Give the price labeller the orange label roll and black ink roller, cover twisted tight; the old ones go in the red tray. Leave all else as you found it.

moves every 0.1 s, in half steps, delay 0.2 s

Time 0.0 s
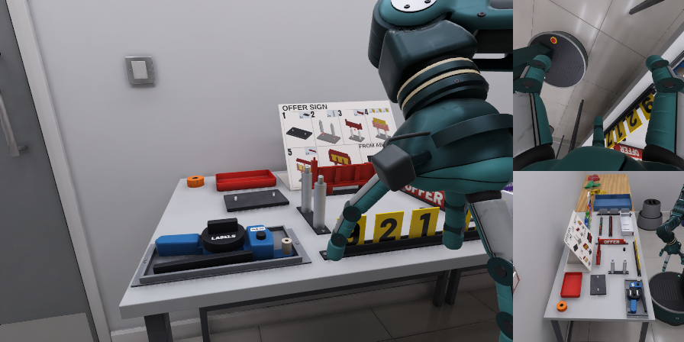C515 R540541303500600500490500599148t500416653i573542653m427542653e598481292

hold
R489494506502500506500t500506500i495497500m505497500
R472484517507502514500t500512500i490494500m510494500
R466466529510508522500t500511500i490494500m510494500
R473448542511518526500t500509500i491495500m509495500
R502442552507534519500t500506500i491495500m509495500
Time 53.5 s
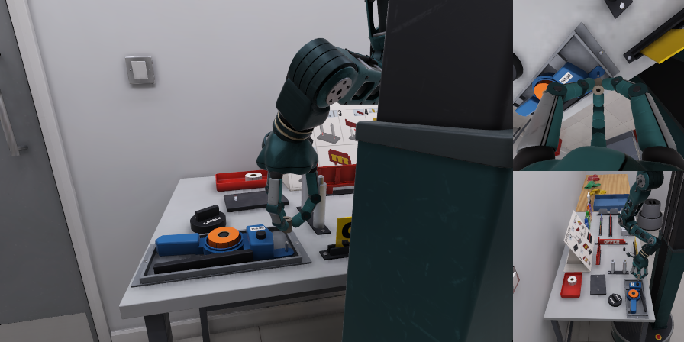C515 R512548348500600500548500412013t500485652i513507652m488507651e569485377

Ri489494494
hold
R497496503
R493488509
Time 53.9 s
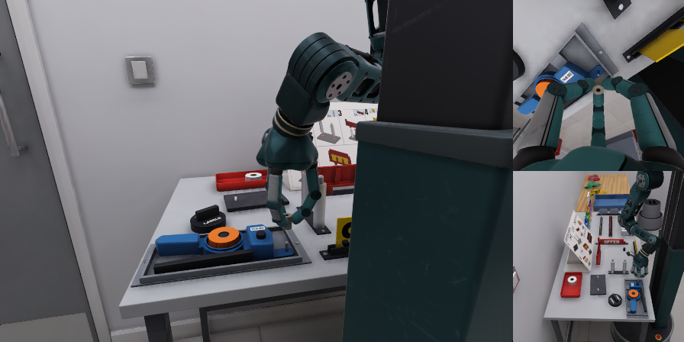C515 R512548348500600500548500412012t500485652i513507652m488507651e569485377

R486482524500502500500
R475482543
R468482558500504500500
R462486565
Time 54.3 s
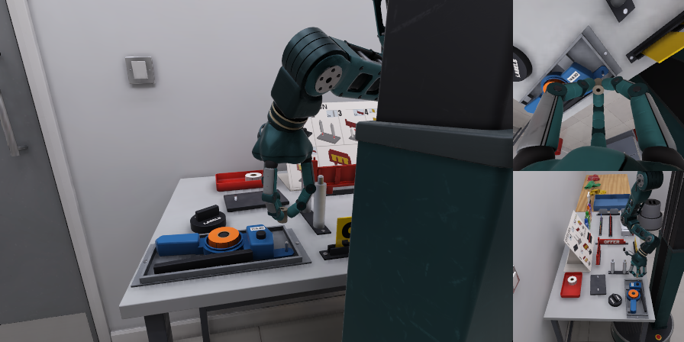C515 R508545353500600499548500412012t500485652i513507652m488507651e575485368

R460492570503504501500
R457494575502504499500
R449496589500504500500
R443496602501506502500
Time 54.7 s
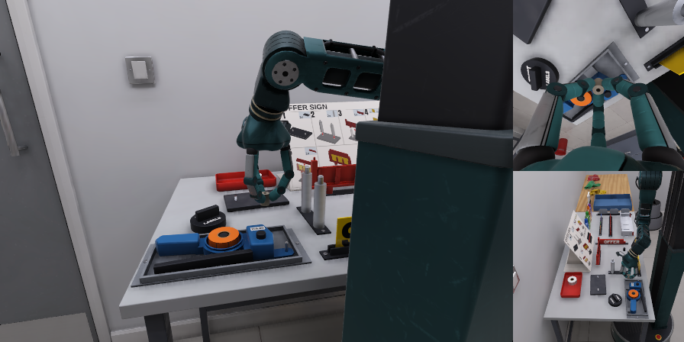C515 R500543367500600499545499411012t500485652i513507652m488507651e574488345

R444498610503506501500
R448500613502506499500
R455500615502506499500
R463498616502506499500
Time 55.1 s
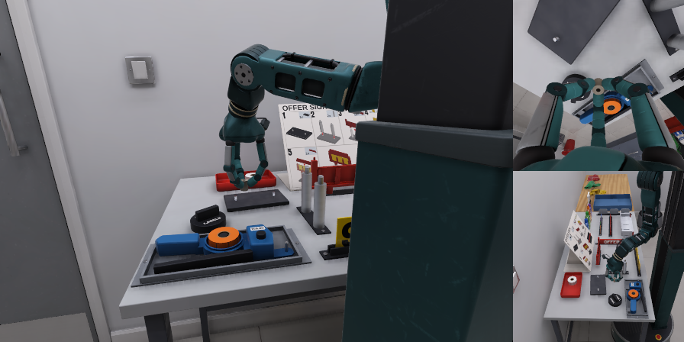C515 R488543389500600499542499409012t500485652i513507652m488507651e552495340

R470498617502506499500
R475500618503506501500
R477500619501506502500
R479502618500506500500
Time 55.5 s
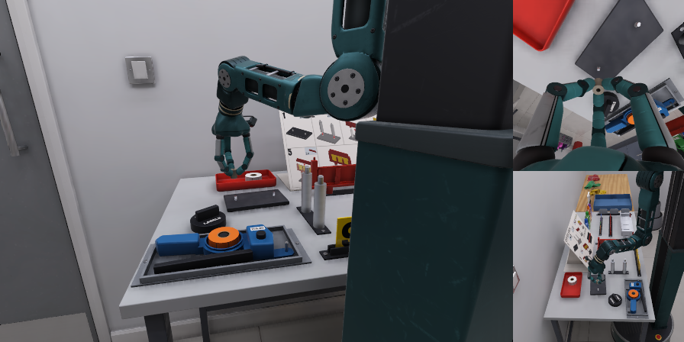C515 R482543413500600500538500407012t500485652i513507652m488507651e535496352

R482508619502506499500i488494493m509494495
R482516615
R484530597503504501500
R488540572
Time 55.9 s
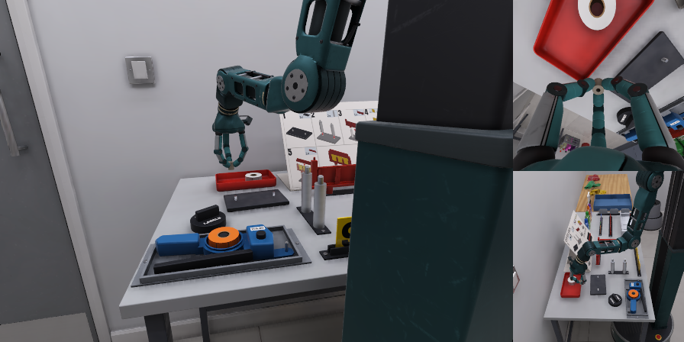C515 R477545438500600499534499406012t500485652i512507652m488507651e523492369

R493538539
R497530516502502499500
hold
R499506498
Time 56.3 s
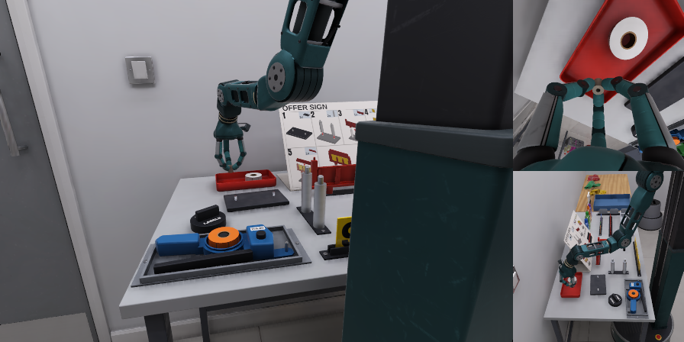C515 R476552449500600500532499405012t500485652i512507651m488507651e518488378

R499502498501500502500
Ri488494494m509493495
R500500500i488495494m509493495
Ri488495494m509493495
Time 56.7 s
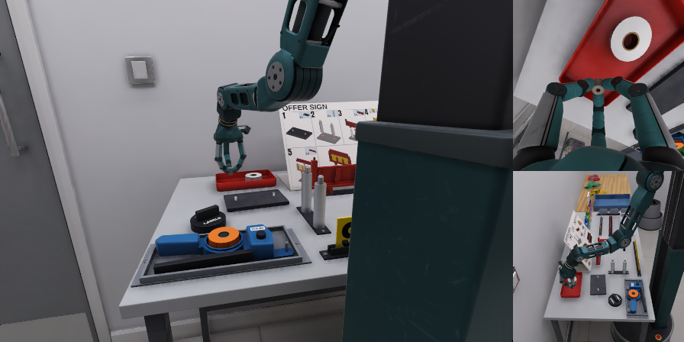C515 R476553449500600500532500405012t500485652i512507652m488507651e518489378

R500502500i488494494m509493495
R499510498i488495494m509493495
R497520499i488495494m509493495
R496528499i488495494m509493495
R496532501i488495494m509493495
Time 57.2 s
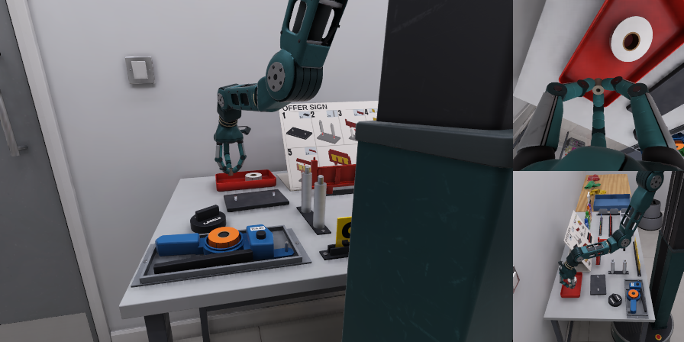C515 R476554449500600500532500405012t500485652i512507652m488507651e518488378

R498528501i488495494m509493495
R500522500t500506498i491496496m506495497
Rt500502499i497499499m502498499
Rt500499500i501500500m499500500
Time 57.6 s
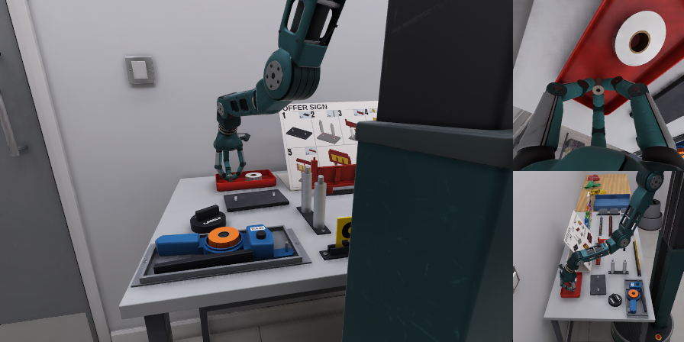C515 R475560449500600500532500405013t500485652i512507652m488507652e517488379

Rt500499500i501501500m499501500
Rt500498500i501501500m498501500
Rt500498500i502501500
Rt500495500i505503500m495503500
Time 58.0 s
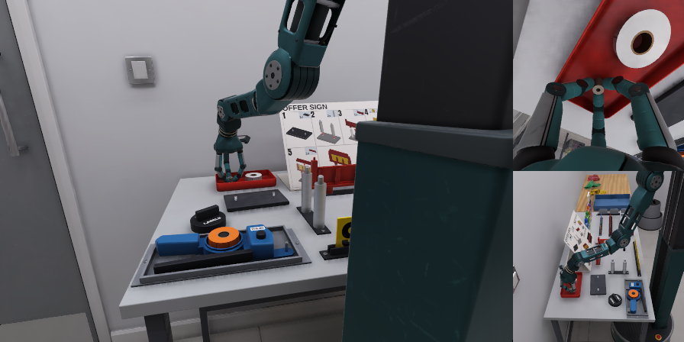C515 R475561449500600500532500405017t500483652i514508652m486508652e517488379

hold
Ri504502500
Rt500498500m498501500
hold
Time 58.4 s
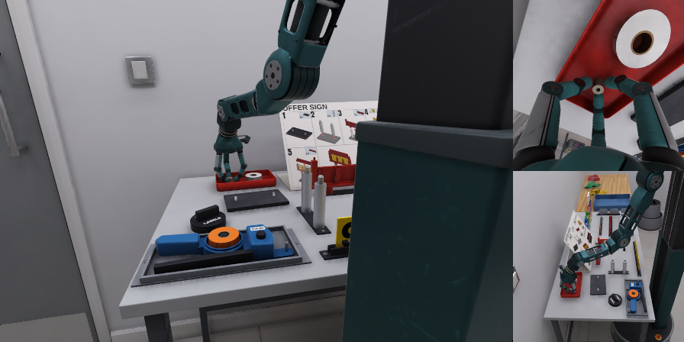C515 R475561449500600500532500405027t500478652i519511652m481511652e517488379

hold
hold
R500488500
R500472500
R500444500
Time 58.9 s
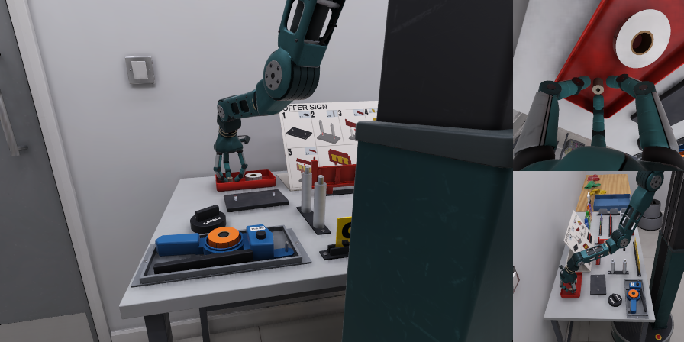C515 R475560449500600500532500405029t500477652i520511652m481511652e517488379

R502420499
R504398499
R508388497
R515392495499502498500
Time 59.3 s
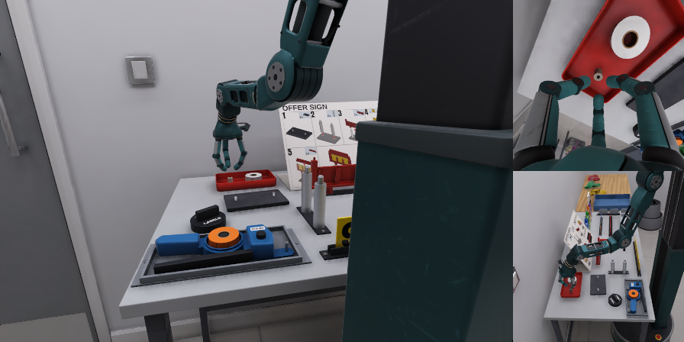C515 R475545449499600500532501405029t500477652i520511652m481511652e519489377

R523410492
R534446488497504499500
R541476485498506501500
R539494486
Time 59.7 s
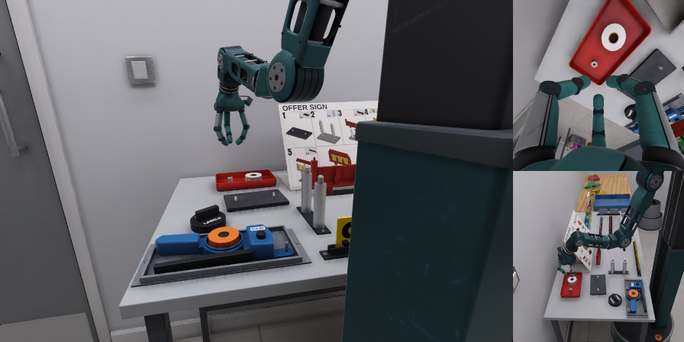C515 R480526447500600500531500405029t500477652i520511652m481511652e520489377

R530498489500504500500
R515500495
R504500499
hold
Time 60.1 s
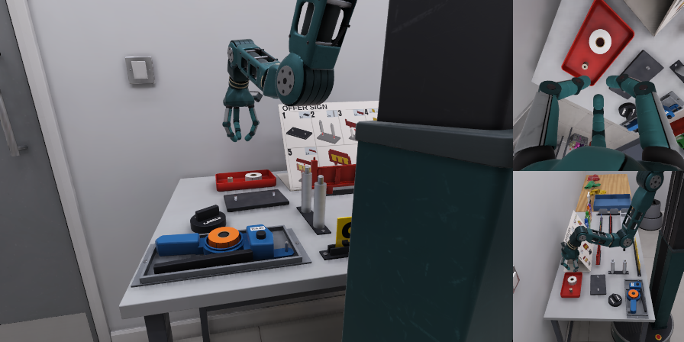C515 R486525444499600500528501404029t500477652i520511652m481511652e523491374

hold
B498500504
B492500516
B484500534
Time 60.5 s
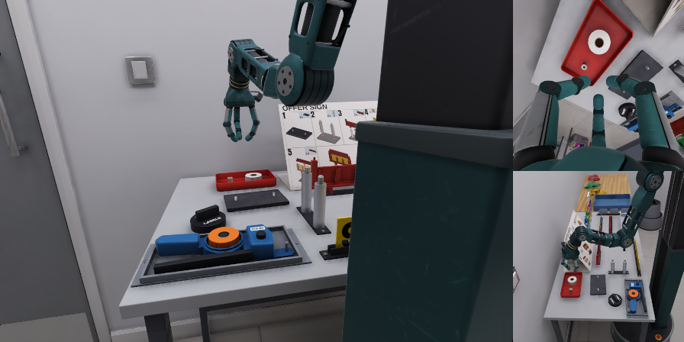C515 R486526444500600500528500404029t500477652i520511652m481511652e523491374

R500498494 B477499551
R499496492 B472498563
B468498569
R499498498 B468498567
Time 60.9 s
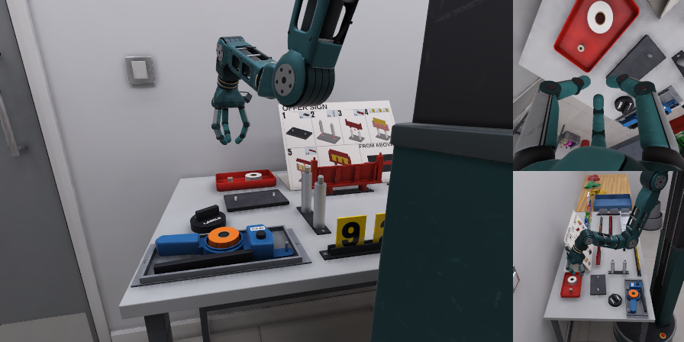C515 R474526428500600500540500409029t500477652i520511652m481511652e520491363

B470498562
B475499554
B482499539
B490500521
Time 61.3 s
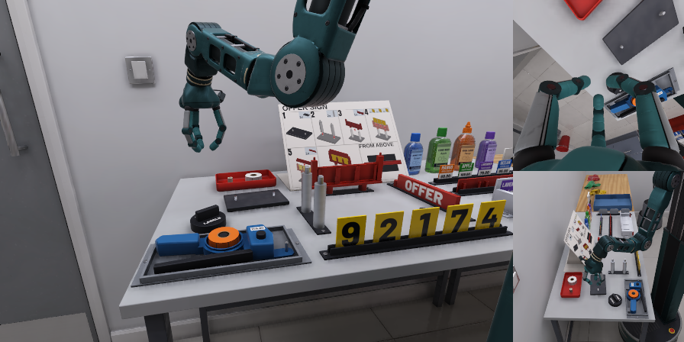C515 R463525401500600500556500417029t500477652i520511652m481511652e519491346

R499502504 B496500504
R500502506 B498500491
B495500481
B491500471
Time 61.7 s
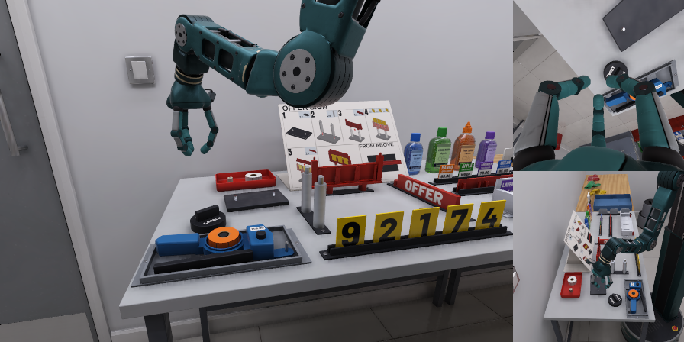C515 R462525396500600500559500419029t500477652i520511652m481511652e520491343

R506498498 B488500462
B485500453
B482501445
B480501437
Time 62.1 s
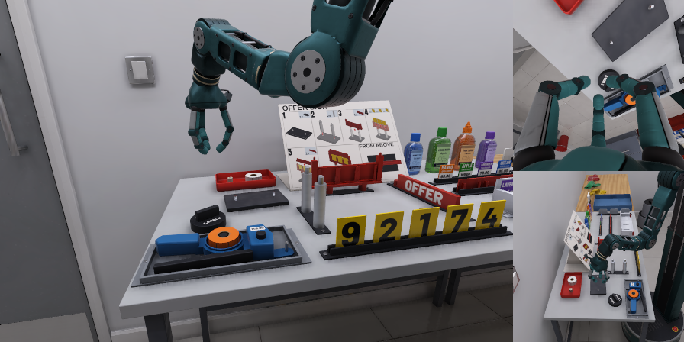C515 R474525402500600500550500414029t500477652i520511652m481511652e527491343

B479501432
B477501427
R502500499 B475502422
B474502417
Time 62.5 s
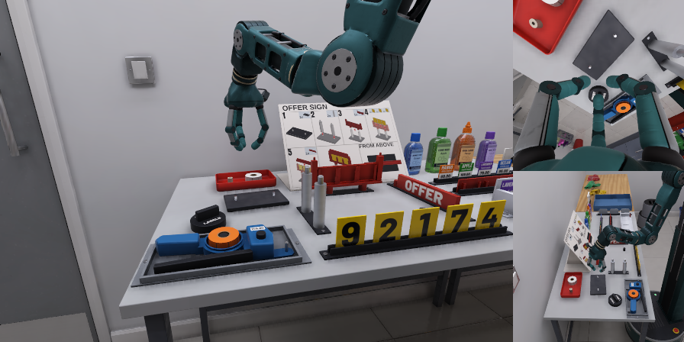C515 R498525409500600500533500406029t500477652i520511652m481511652e539491340

B473502416
B473502415
B473502415
B474502417
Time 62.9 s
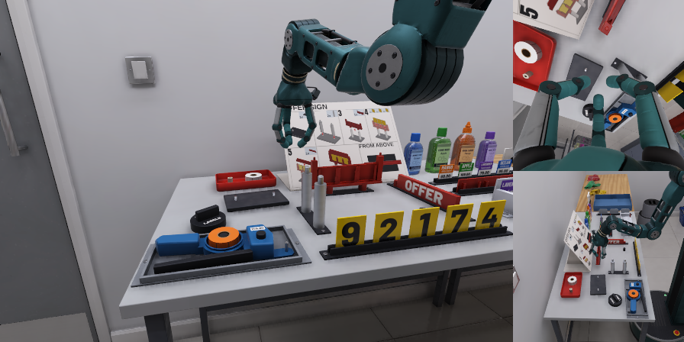C515 R531525410499600500509500400029t500477652i520511652m481511652e553491334

B474502420
B475502422
B477502428
B479502434
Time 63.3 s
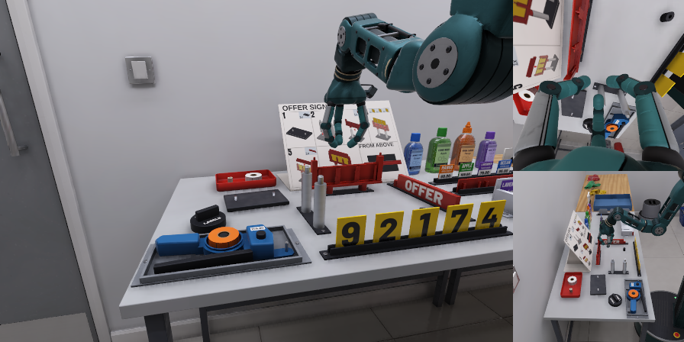C515 R561525403499600500485500401029t500477652i520511652m481511652e564491324

B481501442
B483501449
R496500501 B486501457
B489501466
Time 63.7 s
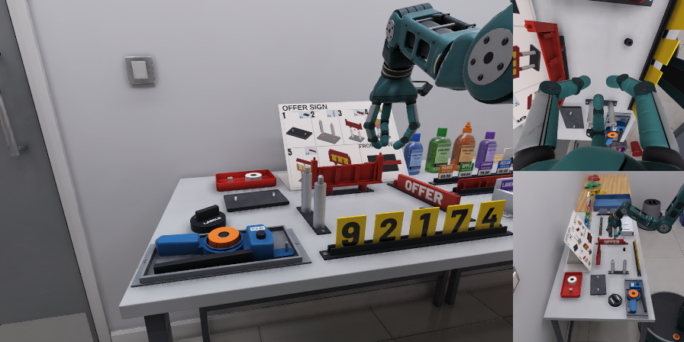C515 R582525394500600500468500405029t500477652i520511652m481511652e571491315

B492501475
B495501485
R499500503
hold
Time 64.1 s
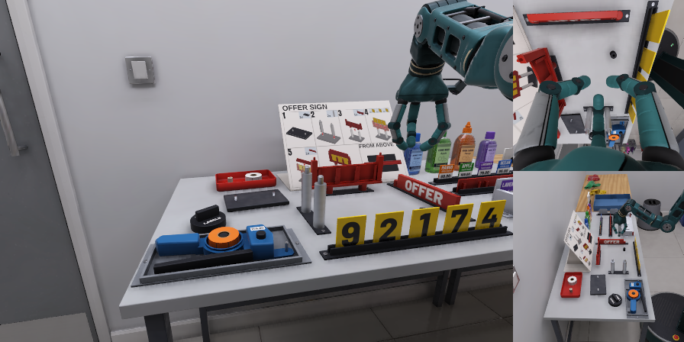C515 R590525388500600500461500408029t500477652i520511652m481511652e574491311

hold
hold
hold
B500500500
